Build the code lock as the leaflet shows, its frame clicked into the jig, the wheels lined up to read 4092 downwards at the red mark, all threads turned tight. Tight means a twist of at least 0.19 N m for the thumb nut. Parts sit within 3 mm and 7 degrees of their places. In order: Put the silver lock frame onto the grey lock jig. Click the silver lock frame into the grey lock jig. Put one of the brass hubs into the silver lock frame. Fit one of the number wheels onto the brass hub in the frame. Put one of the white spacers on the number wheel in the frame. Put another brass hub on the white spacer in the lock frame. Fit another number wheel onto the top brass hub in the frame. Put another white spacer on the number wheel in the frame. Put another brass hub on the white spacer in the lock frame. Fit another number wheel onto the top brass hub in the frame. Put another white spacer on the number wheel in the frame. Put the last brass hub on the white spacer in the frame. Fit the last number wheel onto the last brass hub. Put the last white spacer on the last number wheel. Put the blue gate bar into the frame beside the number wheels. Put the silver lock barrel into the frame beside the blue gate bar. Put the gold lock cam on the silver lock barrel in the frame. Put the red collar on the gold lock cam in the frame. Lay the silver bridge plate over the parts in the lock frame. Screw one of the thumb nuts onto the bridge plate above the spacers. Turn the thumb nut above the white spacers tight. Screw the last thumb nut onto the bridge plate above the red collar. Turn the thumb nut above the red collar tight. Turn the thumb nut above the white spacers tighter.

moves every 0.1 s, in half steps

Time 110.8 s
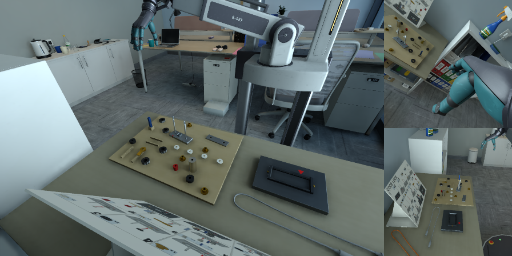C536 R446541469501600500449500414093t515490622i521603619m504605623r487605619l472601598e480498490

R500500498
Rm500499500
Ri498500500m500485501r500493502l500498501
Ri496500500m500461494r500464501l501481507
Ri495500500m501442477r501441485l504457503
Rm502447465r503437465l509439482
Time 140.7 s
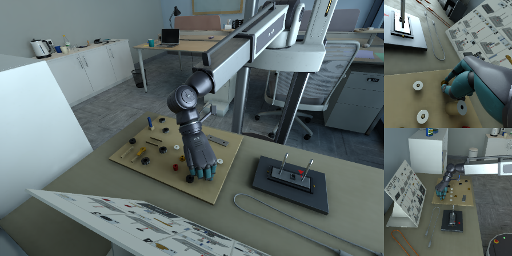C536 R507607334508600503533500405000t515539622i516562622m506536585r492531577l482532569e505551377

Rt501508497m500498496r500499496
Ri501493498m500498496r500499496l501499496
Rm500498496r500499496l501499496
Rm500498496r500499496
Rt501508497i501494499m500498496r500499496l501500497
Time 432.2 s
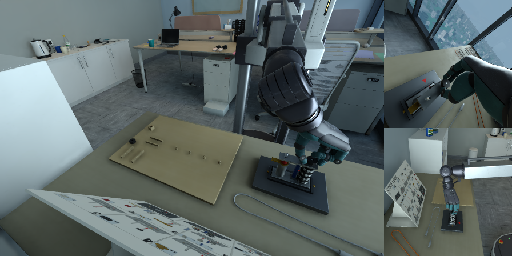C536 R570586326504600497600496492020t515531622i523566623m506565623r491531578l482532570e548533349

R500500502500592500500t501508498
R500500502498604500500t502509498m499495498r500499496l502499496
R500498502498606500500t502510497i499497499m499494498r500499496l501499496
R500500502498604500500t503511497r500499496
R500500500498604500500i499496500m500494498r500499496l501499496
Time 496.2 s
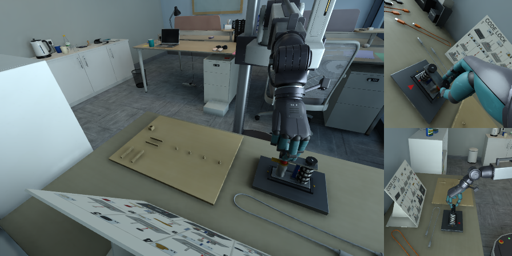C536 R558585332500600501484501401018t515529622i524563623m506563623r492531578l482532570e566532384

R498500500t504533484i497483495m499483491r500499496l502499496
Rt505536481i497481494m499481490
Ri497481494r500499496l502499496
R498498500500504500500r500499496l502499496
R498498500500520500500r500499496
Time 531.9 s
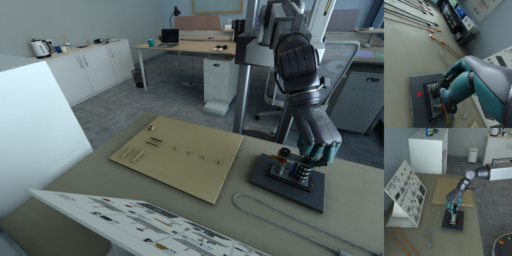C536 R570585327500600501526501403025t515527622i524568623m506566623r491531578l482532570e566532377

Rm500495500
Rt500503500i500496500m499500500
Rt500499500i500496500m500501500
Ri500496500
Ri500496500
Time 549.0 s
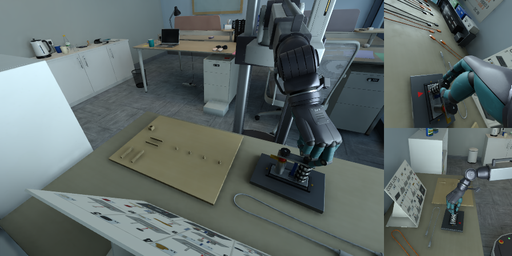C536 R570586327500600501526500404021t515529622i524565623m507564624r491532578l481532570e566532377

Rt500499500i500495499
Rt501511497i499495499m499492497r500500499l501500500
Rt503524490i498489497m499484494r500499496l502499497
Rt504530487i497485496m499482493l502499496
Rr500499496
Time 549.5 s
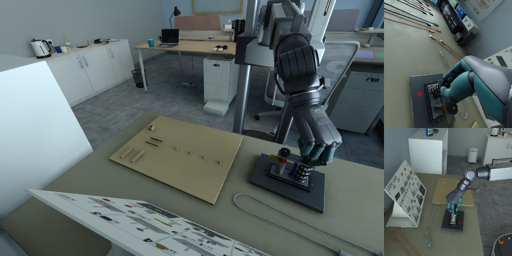C536 R570586327500600500526500403016t516531622i523561623m507562623r491531575l483531567e566532377

Rr500499496l502500496
R498500500500512500500t502529487r500499496l502500496
R498500500500530500500t503533483i498484495m498481491r500499496
R498500500502546500500t503529486i498487496m498484493r500499496l501499496
R498500500500556500500m498483492r500499496l500499496
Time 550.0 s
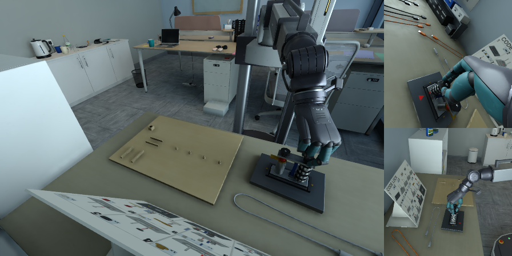C536 R571586327501600501501501400015t512532621i523560622m506563624r492529571l484530561e570532378

R496500500500562500500m499482492r500499496
R494500500500564500500t509532484i498487496m499479490r500499496l500500498
R496500500500566502500t511535482i497484495m499476488r500500496l500501498
R496500498502566502500t513536480i497482494m499475487r500500496
R494500498502566500500t515535480
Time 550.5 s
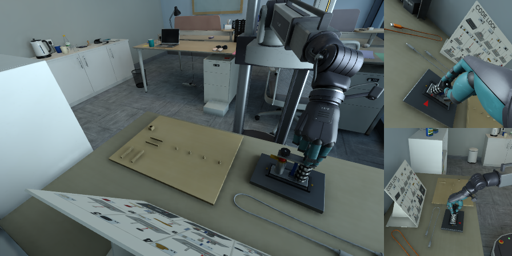C536 R571586327501600501444501417011t505534620i525556621m507563624r492529566l483531557e584532377

R494498502500566500500t518536480i496485495r500500497
R494498502500558502500t520536479i495488495m497474486
R494498502502550502500t522536479
R494498504502534500500t524536478
hold
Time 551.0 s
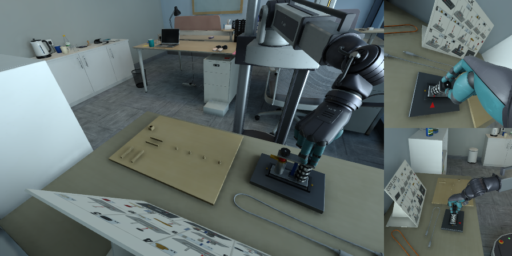C536 R571586326500600499415499447010t503534620i524554621m507564624r492529565l483531557e593532370

Rt525537477m497473485
hold
Rt522536481i497488496m497475487
Rt512517494i498494498m498488495r500500499
Rt499500500i499500500m499500500r500500501
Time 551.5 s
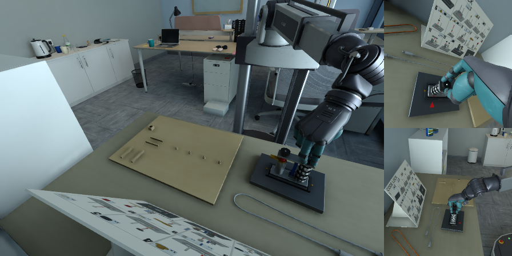C536 R570586326500600499415499447011t504533620i525555621m508564624r492529565l483531557e593532370

Ri499500500m499501500r499500500
Rt499499500i499500500m500501500r500500499
Ri499500500r500500499
Rt501499499i499501500m500502499
Rt503495500i499506501m500505499r500500502l500500502
Rt509492501i498514502m499508499r500500505
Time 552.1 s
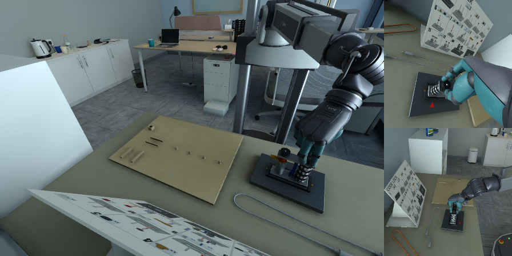C536 R570586326500600500415499448018t503530620i525560622m507568623r492528565l483531557e593532369

Rt509492501i498517500m499508499r499502509l500500509
Rt508496502i498512500m499504500
Ri500503499m500499500r499502507l500501509
Rt503501501i500498500r500501503
Ri501497500m500497500r500501503l499501505
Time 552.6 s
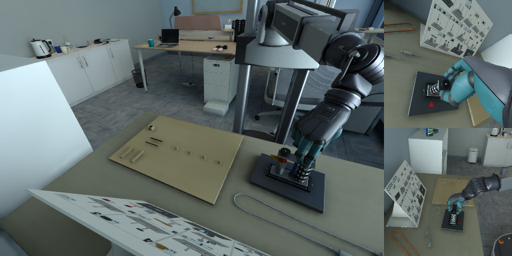C536 R570586327500600500415500448035t513523622i523574623m506573623r491531576l483531566e593532369

Rl500501502
Rl500501502
Rl500501502
hold
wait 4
R498480500
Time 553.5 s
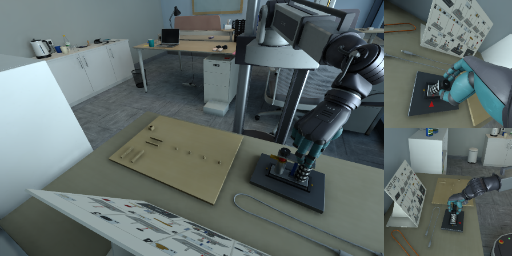C536 R570586327500600500415500448032t515524622i524571623m506571623r491532578l482532570e593532369

R498462500500496500500t500498500i500501500m500501500
R501460508500476500500t500495500i500505500m500505500
R503466516500452498500t500491500i500508500m500508500
R506474522500430498500i500507500m500508500
R510480525500418500500
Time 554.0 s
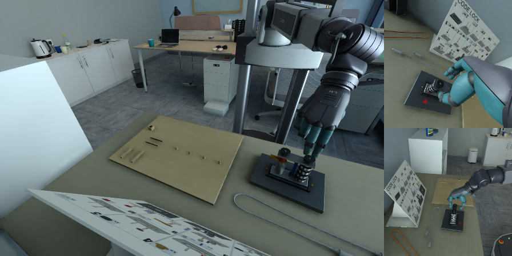C536 R571577329500600501431501428044t514518622i524577623m506577623r491532578l482532570e588524378

R508484525500418500500m500502500
R506486524500424498500
R503498516498446498500
R501508508498470498500
R498508502500488498500
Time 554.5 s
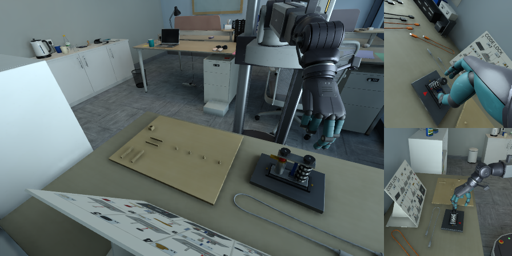C536 R574575335500600500488500401050t514515622i524580623m506580623r491532578l482532570e578523387

hold
hold
R493486511t501499500i500502500m500501500
R484468523t501495500i500505500m500504500
R471446536t500492500i500508500m500508500
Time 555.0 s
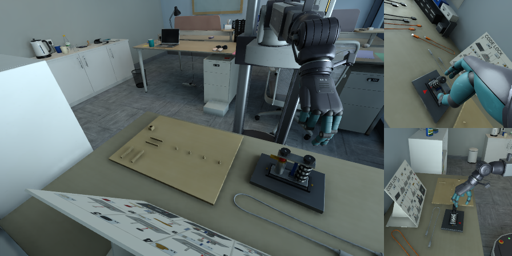C536 R572572337500600500490500401052t515514622i524581623m506581623r491532578l482532570e576521390

R463434545t500489500i500510500m500510500
R469442541t500489500i500511499m500511500
R478460528
R487480513
hold
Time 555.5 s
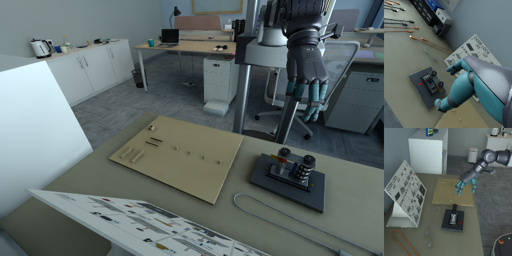C536 R566559346500600500490500401078t515501622i524594622m507594623r491532578l482532570e572510398

hold
hold
hold
hold
hold
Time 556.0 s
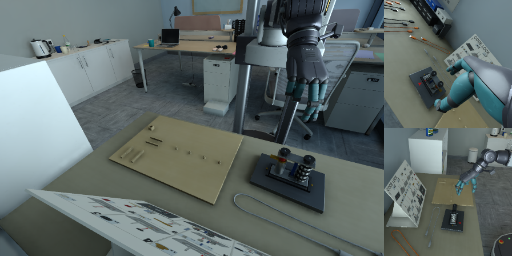C536 R566559346500600501490501401079t515500622i524595622m507595623r491532578l482532570e571510398

hold
hold
hold
hold
hold
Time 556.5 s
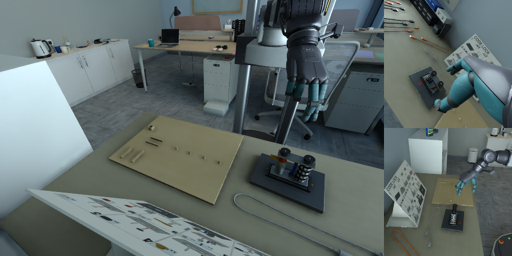C536 R566559346500600501490501401079t515500622i524595622m507595623r491532578l482532570e571510398

done
